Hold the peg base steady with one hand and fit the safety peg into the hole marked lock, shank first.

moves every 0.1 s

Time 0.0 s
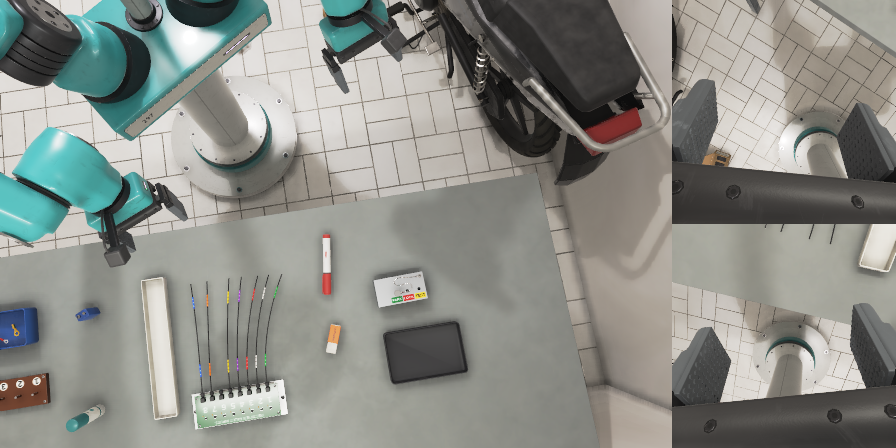C583 R421676273524592469415505448094 L514667340531588465414510450094

hold
R504500496499499499500 L502499495499501500500
R511500488497498498500 L506497486497502499496
R519501480494498497500 L510495476495503499500
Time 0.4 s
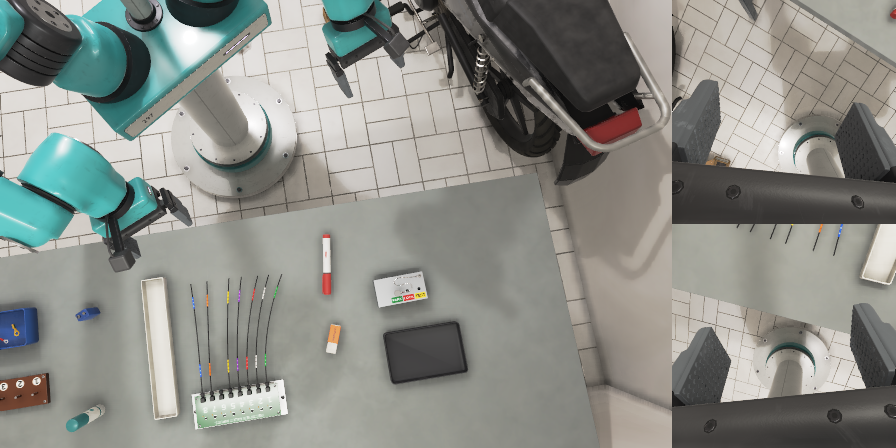C583 R424676269526591467416505446094 L515666335531587462413509451090

R525501473492496495500 L512492467493504498496
R532500468491495493500 L515491459491505498500
R535500467490494493500 L516491456490506498496
R539501467489493493500 L517491453490507498500
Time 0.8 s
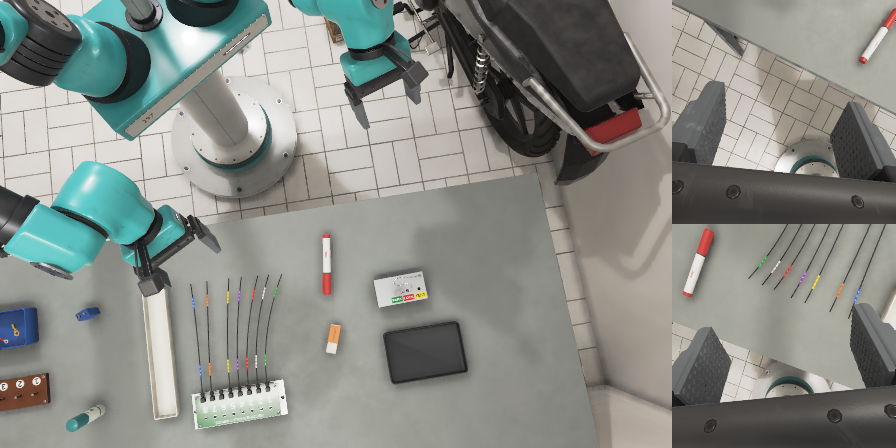C583 R439677256538582457421505439094 L522662317529580448410506457082

R540501469490492492500 L516490453490508497497
R542502470490492491500 L516491453490508497500
R543502472491491491500 L515492453490509498496
R545503475491490492500 L515494452490510498500
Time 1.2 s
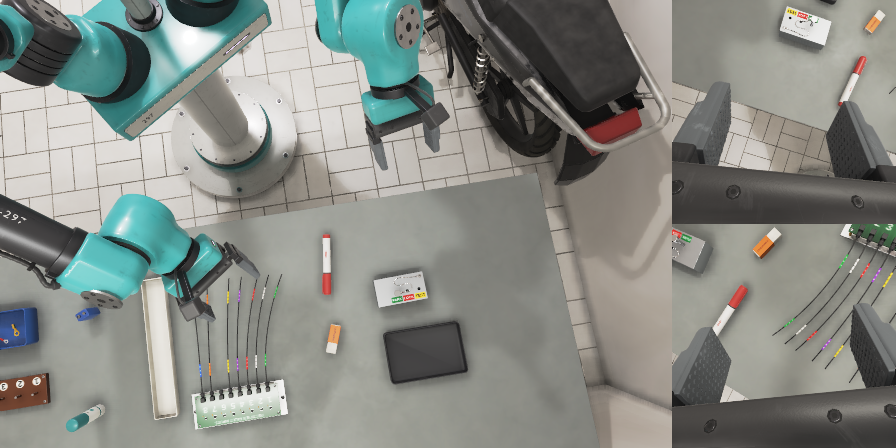C583 R458678243553570453430505429094 L529659297524571434405503469075

R545505477491489492500 L515495451490511498496
R546505481492488491500 L514497453490512498500
R547507482493487491500 L513499451490513499496
R547508486494487492500 L512502454491513499500
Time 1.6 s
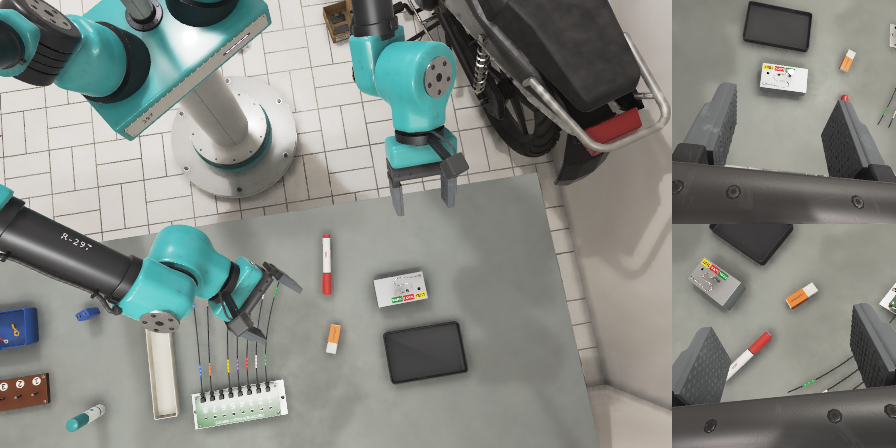C583 R478681235570558457445504416094 L534659276513560421401503486067

R547511488494486493500 L511507454492515499496
R545512492495485493500 L509511459493516499500
R545515495496484494500 L508517463494516499496
R543518499497484495500 L506522468495516499500
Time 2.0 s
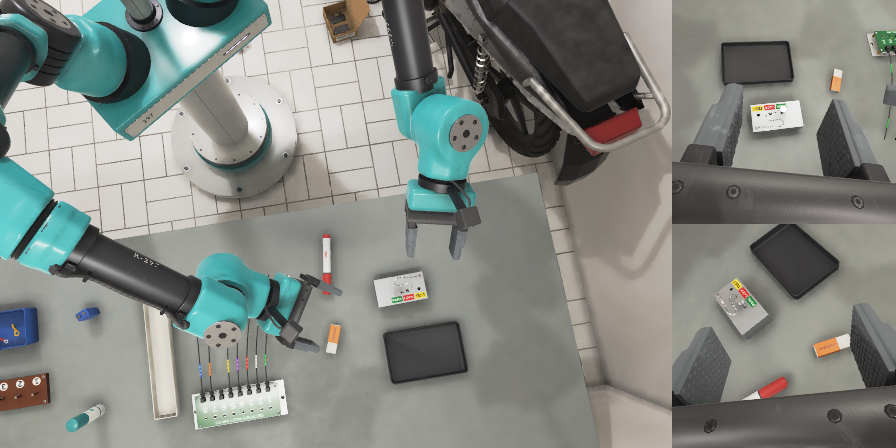C583 R498687233583548471466502406094 L538665259495553415400504508059

R540521503497484496500 L504526472497517499497
R537523506497484497500 L503532477499517499500
R534525508498484498500 L502537483500517500496
R532527509499483499500 L501541489502517500500
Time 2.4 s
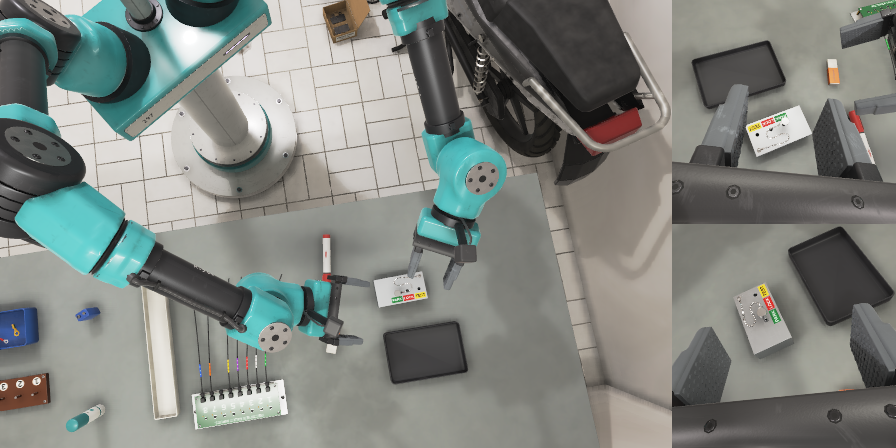C583 R514698236589545492491500400094 L539680250474552419406505534052

R529530511500483501500 L501545493504516500496
R524530512500485502500 L501544498505514500500
R520529512500487502500 L501541501505513501496
R514522510500490502500 L500531503504510501500
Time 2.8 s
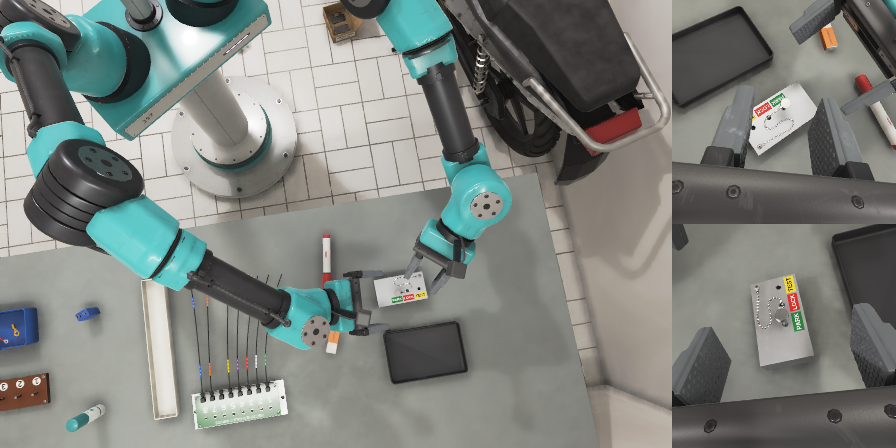C583 R523710241587547511513500401094 L539698249458558430415501553044

R510517508500492502500 L500525503503506500500
R504509504500495501500 L500512503502503500500
R501504501 L501505501
hold
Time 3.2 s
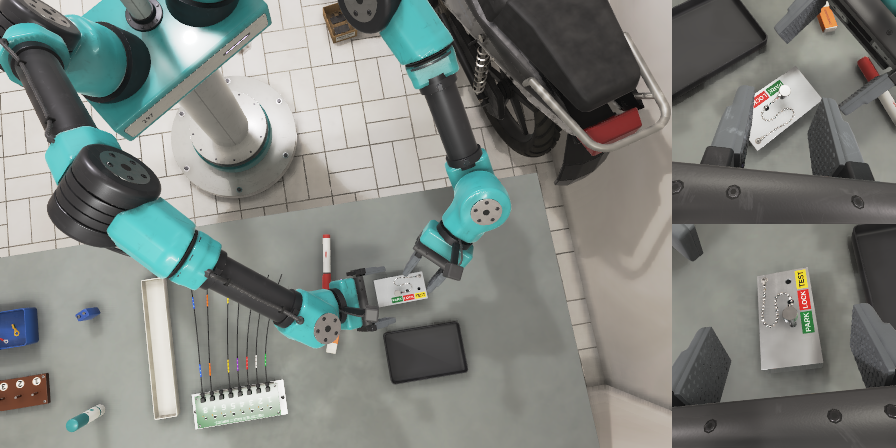C583 R525714243586548517519500402094 L539703250455559433417500556044

R500500500
L500501500500500500482
R500504500 L499502499
R500509501500500500494 L497505497
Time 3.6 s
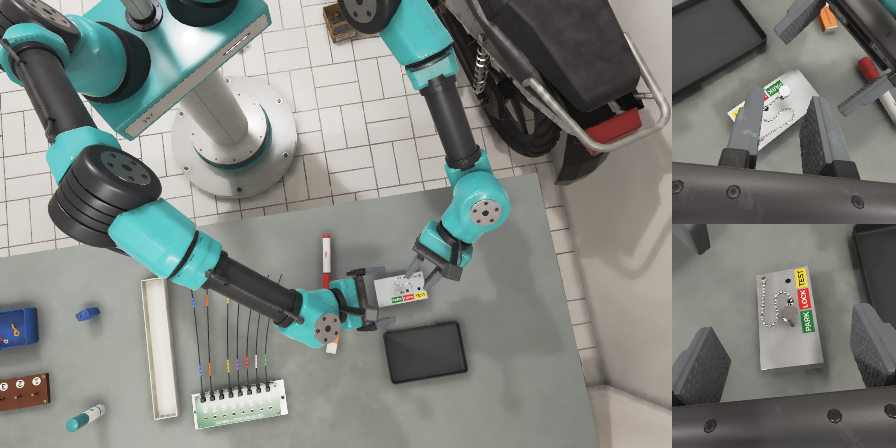C583 R525715243586548517519500402093 L539704250455559433417500556027

R500517501 L495508495
R501522501499500500492 L493512493
R503523502 L492514491
R504520502500500500494 L491515491
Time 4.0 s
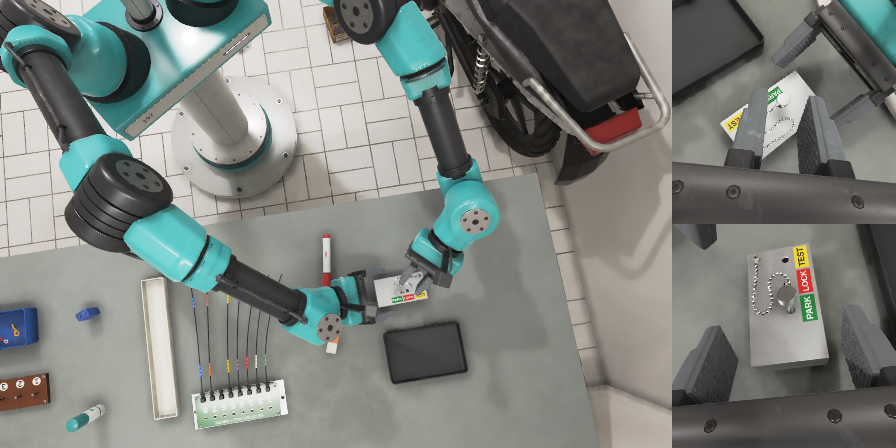C583 R526724244586549516519500402077 L536709247455559433417500556026

R504515501 L491514491
R503510500500500500460 L492513492
R501505500500500500460 L494510494
R500502500500500500460 L495508496
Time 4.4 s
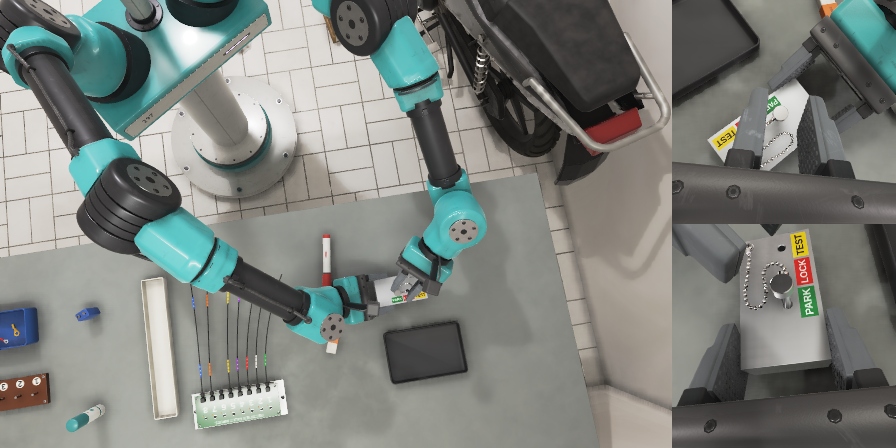C583 R527728244586549516519500402060 L532715243455559433417500556026

R500500500500500500460 L497504497
R500500500500500500490
R500500500500500500490
R500500500500500500490
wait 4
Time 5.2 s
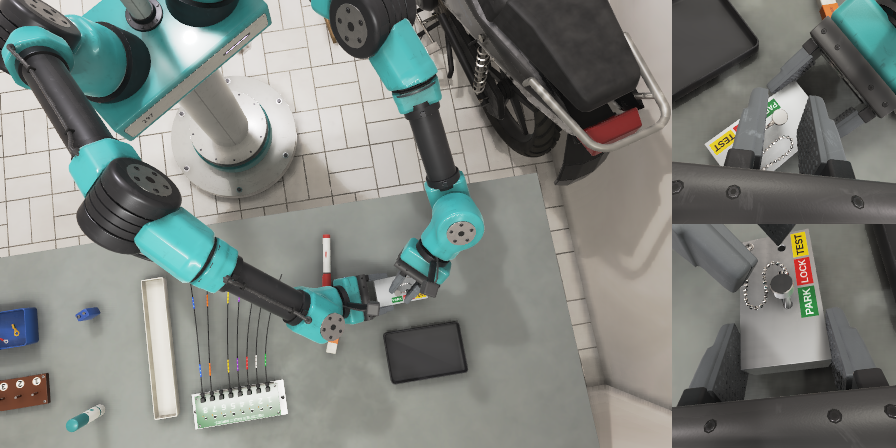C583 R527728244586549516519500402060 L532715243455559433417500556026

L500503499
L499506498
L497510496
L496512495
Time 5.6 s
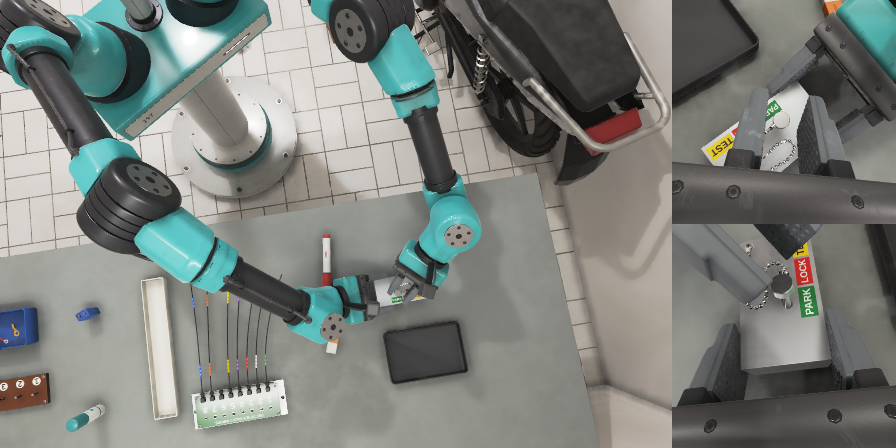C583 R527728244586549516519500402060 L531718242455559433417500556026

L497511496
L499508498
L500505500
L500504500
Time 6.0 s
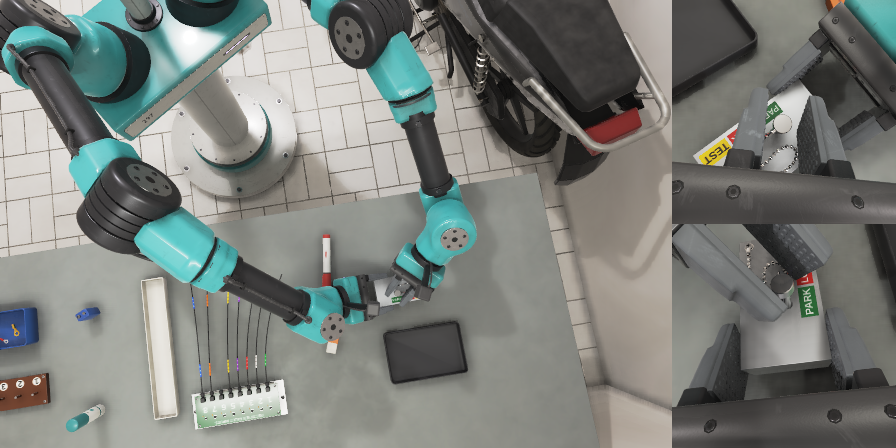C583 R527728244586549516519500402060 L531722241455559433417500556026

hold
hold
L500500500500500500474
hold
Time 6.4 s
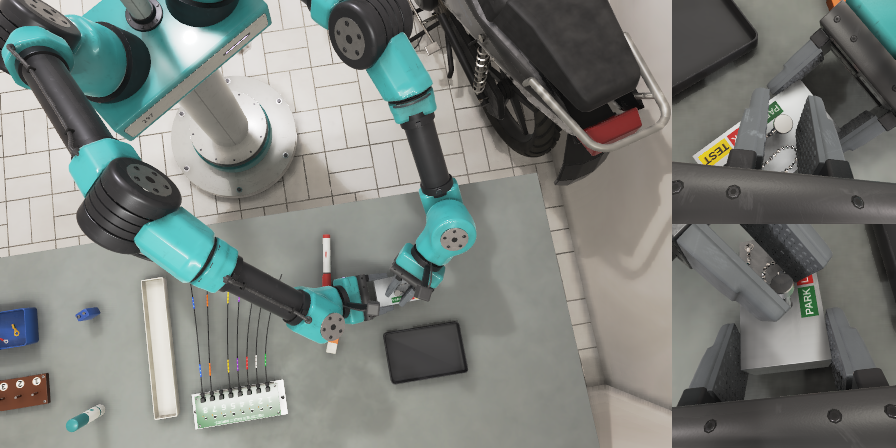C583 R527728244586549516519500402060 L531722241455559433417500556020

hold
hold
hold
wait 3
L500497500
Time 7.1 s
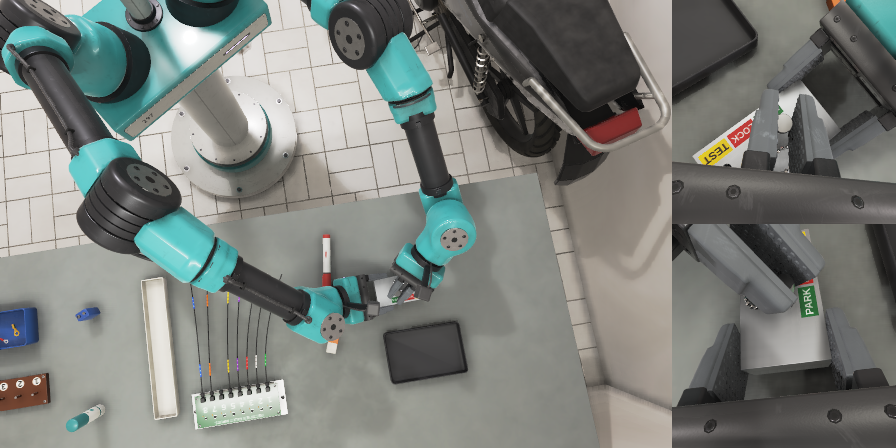C583 R527728244586549516519500402060 L531722241455559433417500556013

L500494500
L500491500
L500488500
L500486500
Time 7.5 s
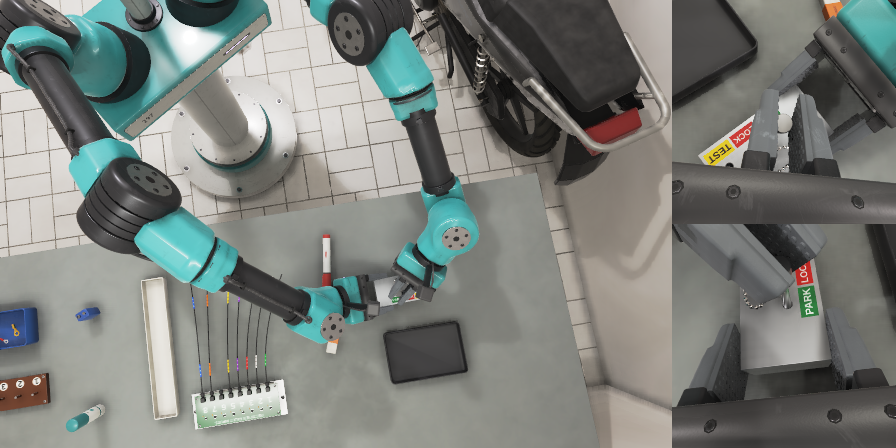C583 R527728244586549516519500402060 L531717241455559433417500556013

L500486501
L501489502
L503492503
L506495505
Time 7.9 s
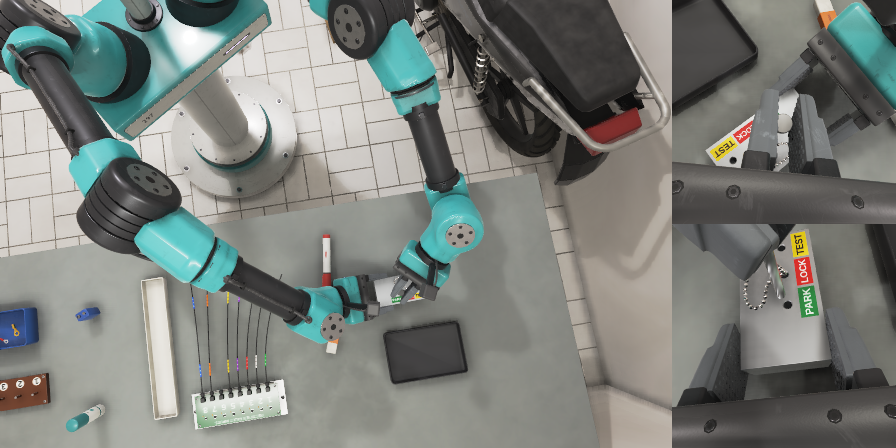C583 R527728244586549516519500402060 L532713242455559433417500556013

L510497507
L512499507
L512501505
L508503500
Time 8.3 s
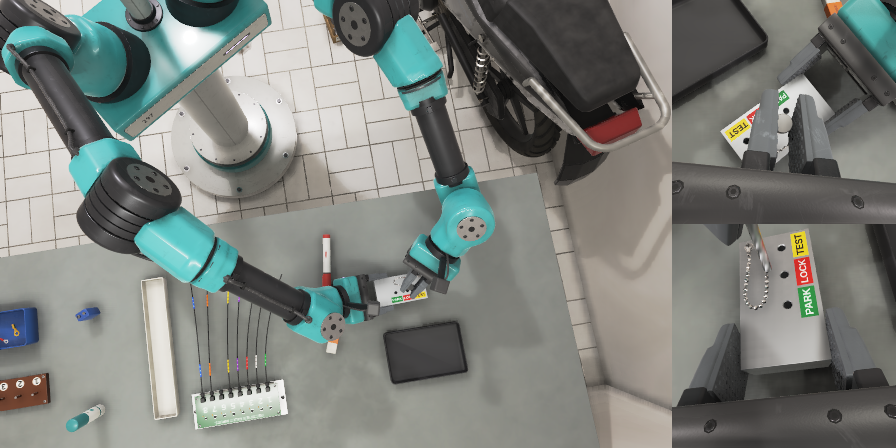C583 R527728244586549516519500402060 L536713244455559433417500556013

L504505495
L502504494
L500504495
hold
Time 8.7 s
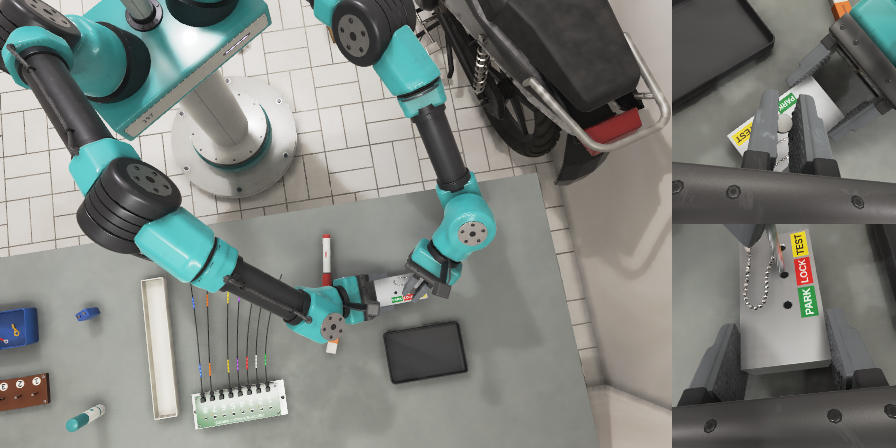C583 R527728244586549516519500402060 L537715242455559433417500556013

hold
hold
hold
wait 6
L500501499
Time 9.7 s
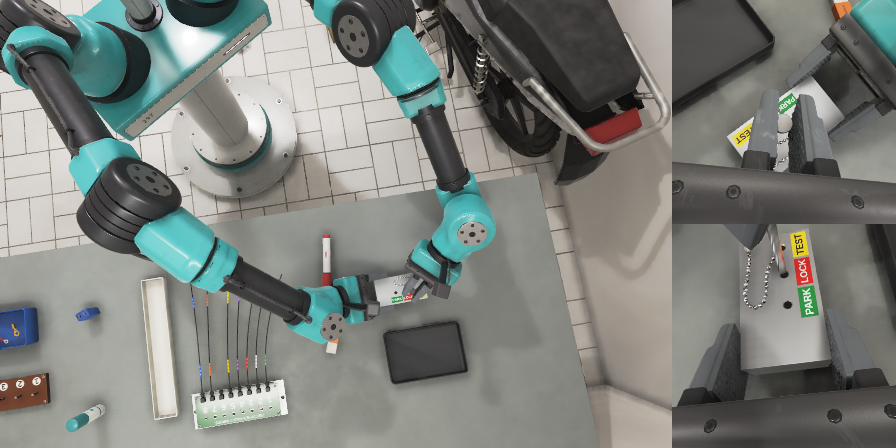C583 R527728244586549516519500402060 L537715242455559433417500556013

L500502499
L499503500
L500504500
L500505500
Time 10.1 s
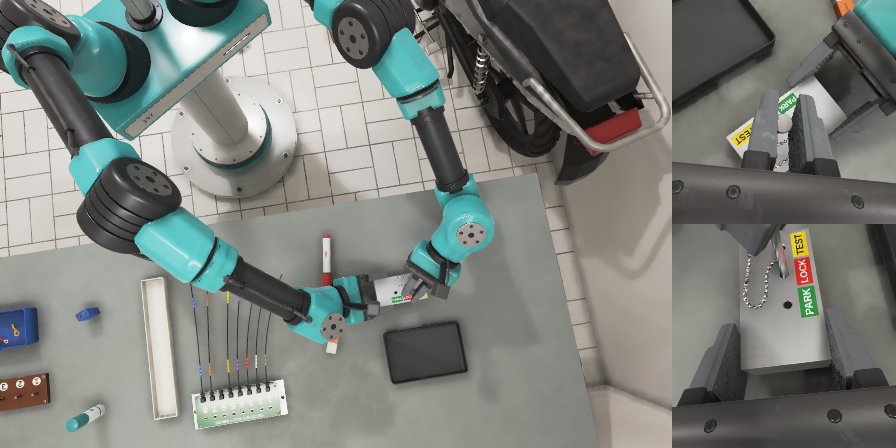C583 R527728244586549516519500402060 L537716242455559433417500556013

L500506500
L500507500
L500508500
L500508500
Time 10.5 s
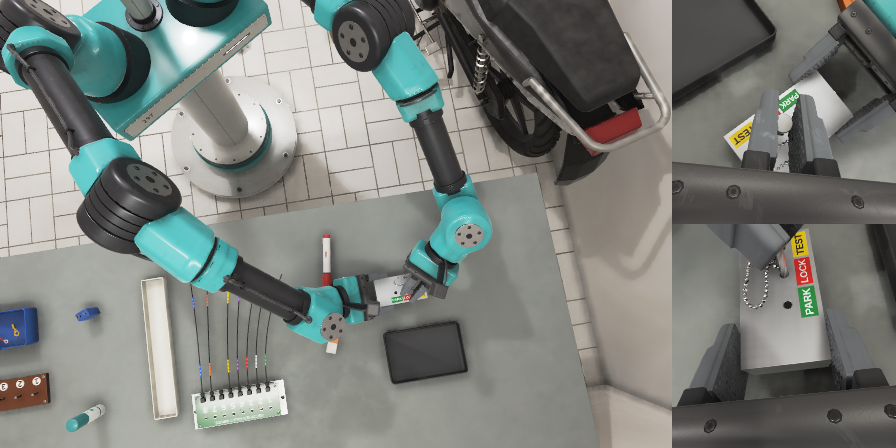C583 R527728244586549516519500402060 L537719242455559433417500556013

L500508500
L500508500
L500507500
hold
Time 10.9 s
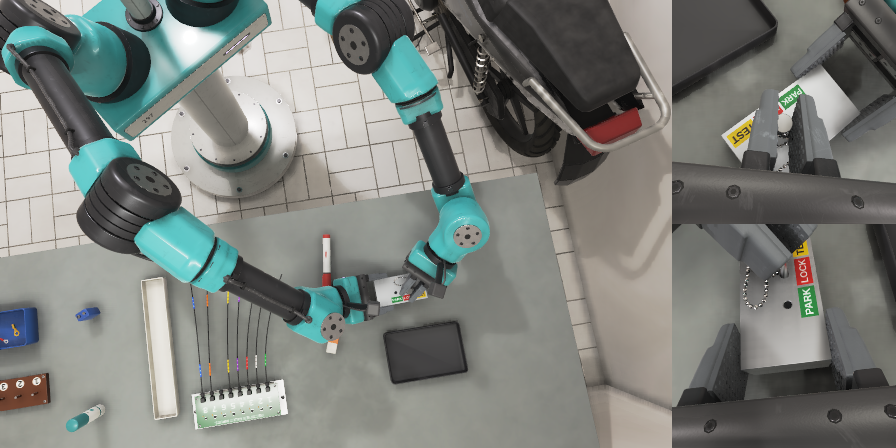C583 R527728244586549516519500402060 L537722242455559433417500556013

L500502500
hold
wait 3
L500502500500500500516
hold
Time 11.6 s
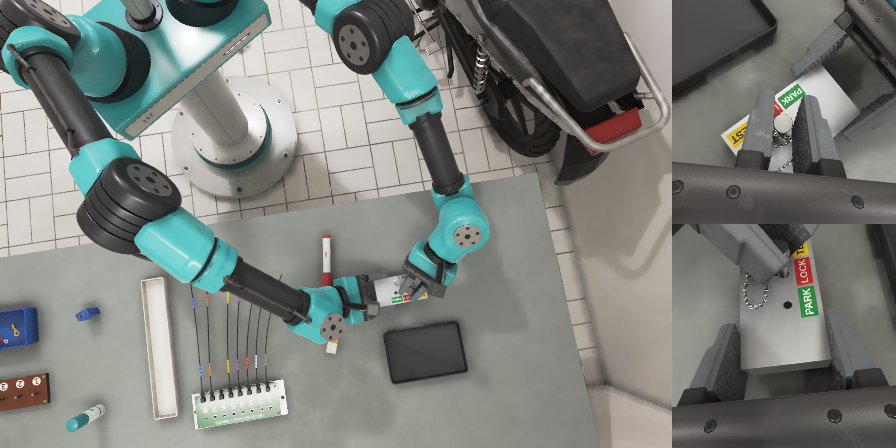C583 R527728244586549516519500402060 L537723242454559433417500556022

hold
hold
R500500500500500500534 L500499500
L501494501
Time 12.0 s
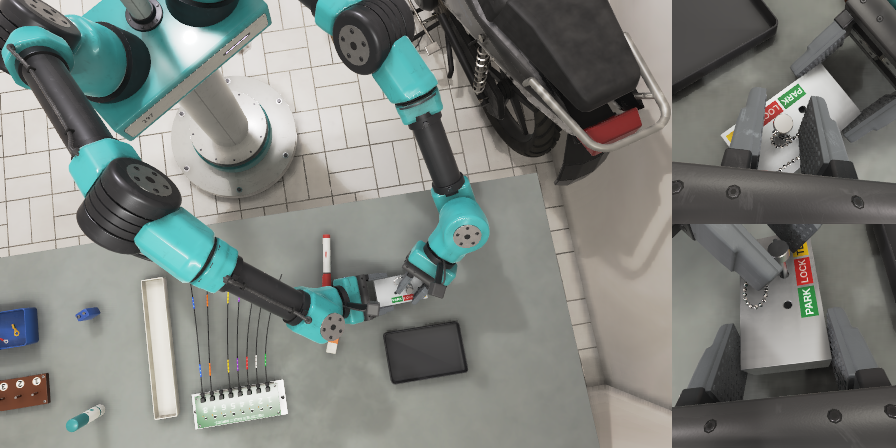C583 R527728244586549516519500402066 L537722242455559433417500556029

L502487503
L505480508
L508476512500500500517
R495492499 L512474517
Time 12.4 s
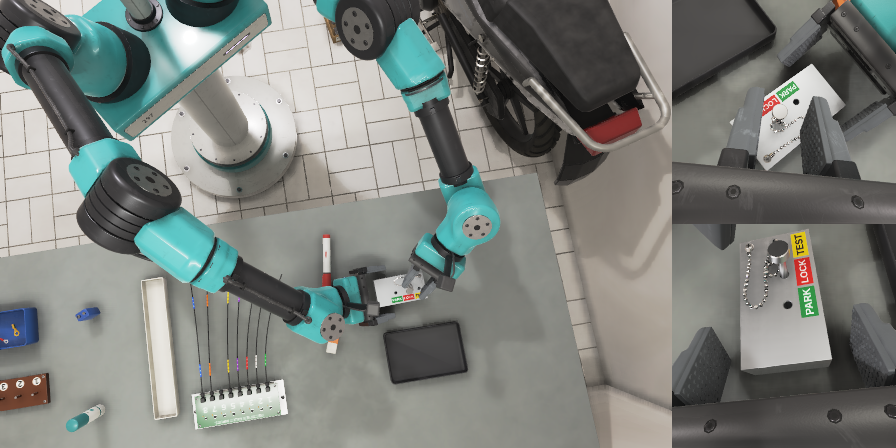C583 R527728244586549516519500402094 L540713246455559433417500556036

R489481498 L514474521500501500529
R484467497 L514476521
R481458497 L512480518500500500521
R483460497 L509484514
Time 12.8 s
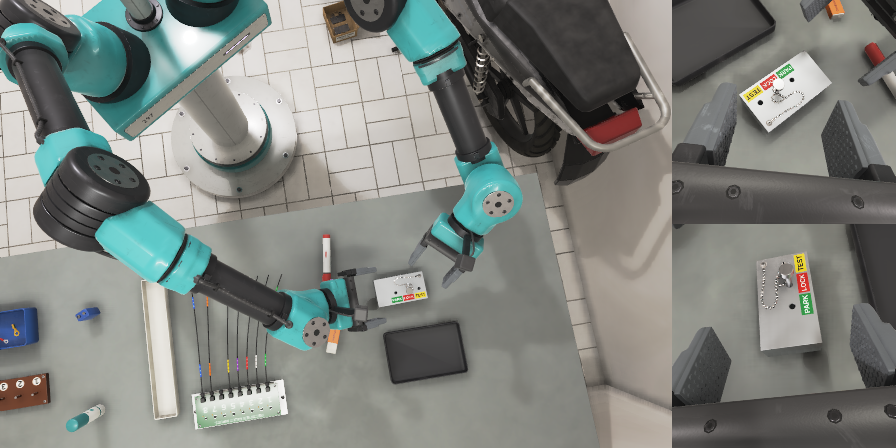C583 R520713242586548516519499402094 L545703255455559433417500556070

R488470498 L508488510
R494485499 L504495505
R498494499
R500500500
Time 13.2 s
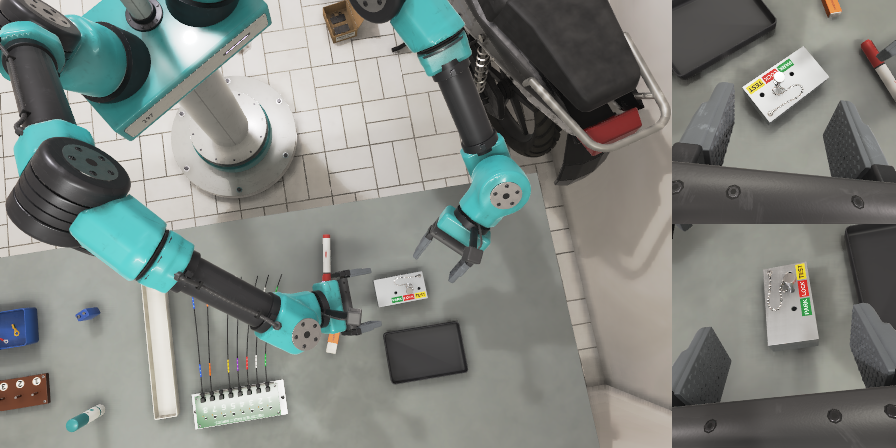C583 R517707242586549516519500402094 L547701257454559433417500556070

L500500500
R500500500
hold
hold
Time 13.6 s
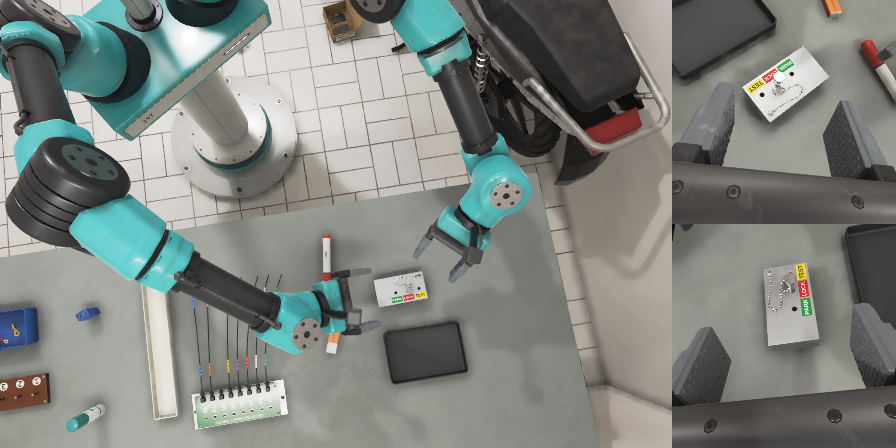C583 R517707242586549516519500402094 L547701257454559433417500556070

hold
hold
hold
hold
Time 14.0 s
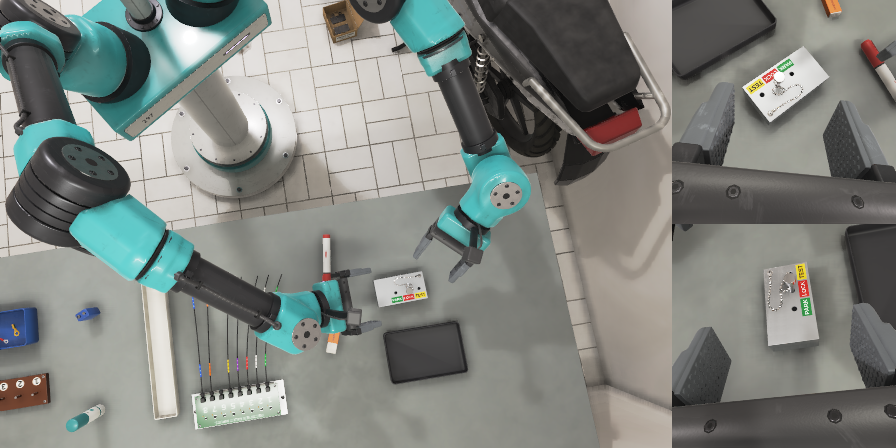C583 R517707242586549516519500402094 L547701257454559433417500556070

done
